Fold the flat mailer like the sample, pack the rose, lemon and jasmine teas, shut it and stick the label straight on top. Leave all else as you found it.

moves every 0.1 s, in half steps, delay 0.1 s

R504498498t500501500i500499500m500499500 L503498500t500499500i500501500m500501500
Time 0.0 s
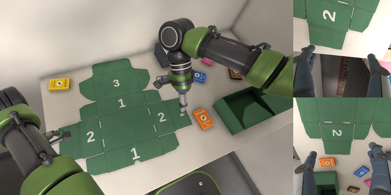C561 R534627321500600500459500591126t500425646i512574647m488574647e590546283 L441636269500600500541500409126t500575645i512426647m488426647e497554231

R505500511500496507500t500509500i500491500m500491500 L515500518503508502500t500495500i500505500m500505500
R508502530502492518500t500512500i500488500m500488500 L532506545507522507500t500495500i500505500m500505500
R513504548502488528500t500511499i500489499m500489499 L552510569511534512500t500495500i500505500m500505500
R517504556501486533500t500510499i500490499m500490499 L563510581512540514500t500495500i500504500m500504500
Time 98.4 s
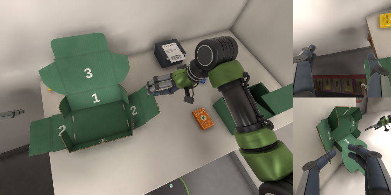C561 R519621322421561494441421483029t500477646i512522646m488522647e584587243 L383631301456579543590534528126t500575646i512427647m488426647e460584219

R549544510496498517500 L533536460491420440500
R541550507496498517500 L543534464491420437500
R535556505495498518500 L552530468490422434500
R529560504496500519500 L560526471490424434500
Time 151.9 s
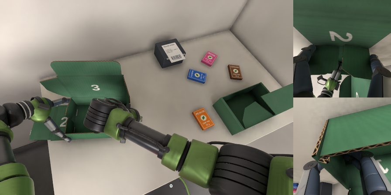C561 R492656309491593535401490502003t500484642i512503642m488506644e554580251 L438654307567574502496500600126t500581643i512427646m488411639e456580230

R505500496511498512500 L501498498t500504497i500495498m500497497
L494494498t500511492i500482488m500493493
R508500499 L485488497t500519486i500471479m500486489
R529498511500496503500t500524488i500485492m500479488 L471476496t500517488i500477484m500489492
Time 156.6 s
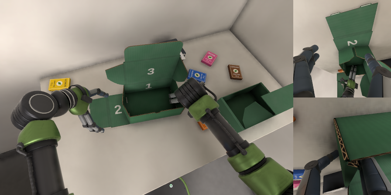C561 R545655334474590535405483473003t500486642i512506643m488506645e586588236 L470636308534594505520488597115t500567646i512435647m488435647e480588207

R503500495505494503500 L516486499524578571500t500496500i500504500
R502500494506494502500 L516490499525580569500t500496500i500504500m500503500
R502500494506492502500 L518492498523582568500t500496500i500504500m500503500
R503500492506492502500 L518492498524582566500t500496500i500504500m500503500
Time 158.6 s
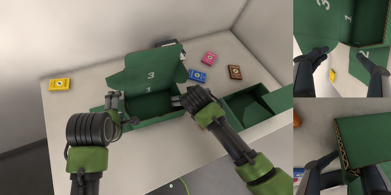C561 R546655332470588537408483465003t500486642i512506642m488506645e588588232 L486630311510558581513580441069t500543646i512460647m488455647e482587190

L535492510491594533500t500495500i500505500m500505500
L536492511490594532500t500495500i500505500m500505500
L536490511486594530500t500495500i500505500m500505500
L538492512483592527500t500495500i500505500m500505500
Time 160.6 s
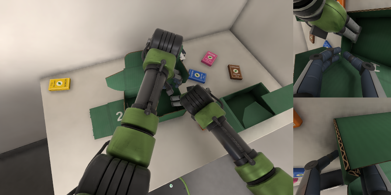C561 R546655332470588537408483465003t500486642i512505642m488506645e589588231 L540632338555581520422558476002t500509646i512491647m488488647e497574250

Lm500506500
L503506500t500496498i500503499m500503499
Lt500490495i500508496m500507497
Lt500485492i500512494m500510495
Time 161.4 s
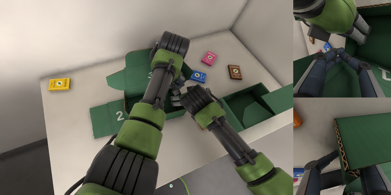C561 R546655332470588537408483465003t500486642i512505642m488506645e589588231 L542634339555581520422559477000t500502644i512497646m488497645e497573250

Lt500502501i500499500m500497501
hold
hold
L501514498t500500499m500499500
L503528500
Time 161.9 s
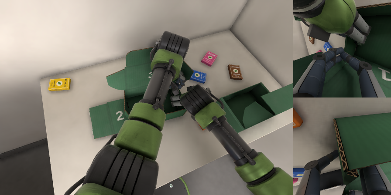C561 R546655332470588537408483465003t500485642i512505642m488506645e589588231 L542634339555581520422559477000t500503644i512496646m488495646e497573250

L501536498
L498534496
L493532495t500496499i500505498m500504499
L492536494t500499501i500505498m500503499
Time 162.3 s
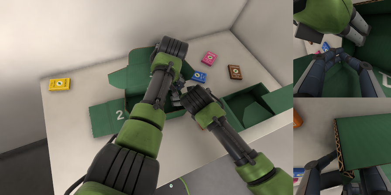C561 R546655332470588537408483465003t500485642i512505642m488505645e589588231 L543638339556581520423559477000t500500641i512494647m488493646e497573251

L493534495
hold
L496530495t500502502i500510497m500507498
hold
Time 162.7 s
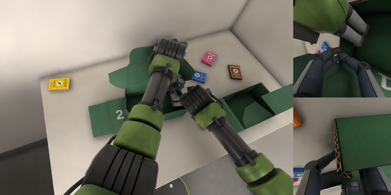C561 R546655332470588537408483465003t500485642i512505642m488505645e588588232 L542639339557580521423560478000t500496641i512490647m488490647e497573251

hold
Rt500517493i500485492m500483489 L495534494
Rt500511497i500489495m500487493 L495538494
Rt500507499i500492497m500490495 L492540494
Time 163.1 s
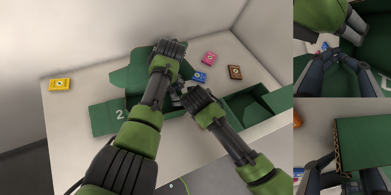C561 R546655332470588537408484465003t500485643i512505642m488505645e588588232 L542640339557580521424561478000t500496641i512489647m488489647e497573251

Rt500505499i500493497m500492495 L492540494
Rt500504499i500494497m500494496 L492540494
Rt500504499i500495497m500495497 L493540493
Rt500503499i500496498m500496498 Lt500504503
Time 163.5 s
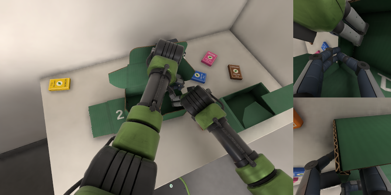C561 R546655332470587538408484464005t500483644i512505643m488505644e588588231 L542640339558579521424561478000t500495640i512487647m488488647e496573251

Ri500497498m500497498
Ri500497499m500498499
Rm500497499
hold
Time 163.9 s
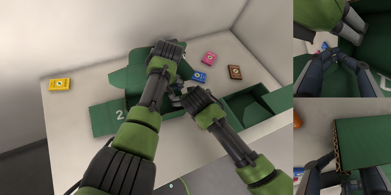C561 R546655332470587538408484464006t500482644i512506643m488505644e589588231 L541640339558579521424561478000t500494641i512487647m488487648e496573251

Rt500504500m500497499
Rt500502500i500498500m500499500 L496530495t500506503i500512498m500509498
Rt500500499i500500499m500500499 L499512494t500513504i500506498m500504498
Rt500498500i500501500m500501500 L496492495t500520505i500500499m500499499
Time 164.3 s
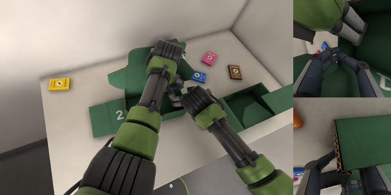C561 R546655332470587538408484464007t500482644i512506644m488506645e589588231 L541640339557579521424561478000t500495641i512488647m488488647e496574251

Rt500497500i500503500m500503500 L495472494t500522505i500496499m500496499
Rt500496500i500504500m500504500 L475456487t500520504i500495500m500495500
Ri500504500 L443448477t500508501
R502496497500502497500t500501500i500504500 L406458460501498498500t500502500
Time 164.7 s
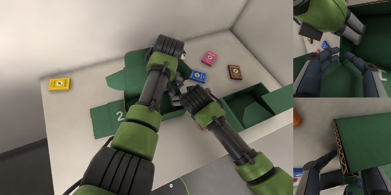C561 R546656332470588537408483464013t500479644i512509644m488509645e589588231 L539635338555581520423559476015t500517645i512485646m488485647e496575249

R504494498496504492500i500507502m500508501 L374472450503496492500
R507474500489506488500t500501501i500508502m500509501 L353486441504494488500t500499500
R508438499480508486500t500499501i500508502m500508501 L346494433504494483500
R508408496473506493500m500505501 L347500426504492483500
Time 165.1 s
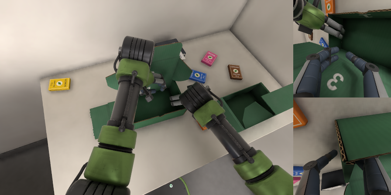C561 R547651332476591533406487468021t500479645i512517645m488518646e587588234 L514631329559577523427564475016t500517645i512484647m488484647e484582234

R507398493469500505500 L352502418504492483500
R492410487467494516500i500502501 L355510417506492485500
R466428486468490521500t500499500m500501500 L356516420506494485500
R434448483469488522500 L352528432505492486500
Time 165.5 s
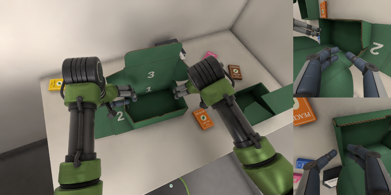C561 R546636330470594516408475470025t500479645i512521646m488520646e585588239 L488632315566570528435571474016t500517645i512484647m488484647e478586219

R409466483472488522500 L348538444505492486500
R397486486476486520500 L344548454503492485500
R400508496480488518500 L345552459506492485500
R416536512486490512500 L372542466504494488500
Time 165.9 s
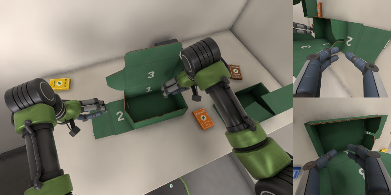C561 R530632328458591499414460468026t500478645i512521647m488521646e579586248 L462639307571563533443578474016t500517645i512484647m488484647e473586217

R440566526 L423526477
R463590532497498505500
R481606531
R492596521
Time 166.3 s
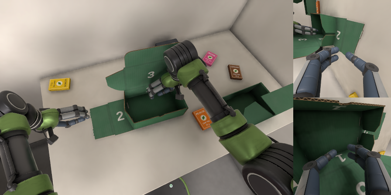C561 R521646333455589495416456468026t500478645i512521647m488521646e575584255 L452642305572560535446580474016t500517645i512484647m488484647e470586219

R502570511
R505542503
R507530500
R506526499
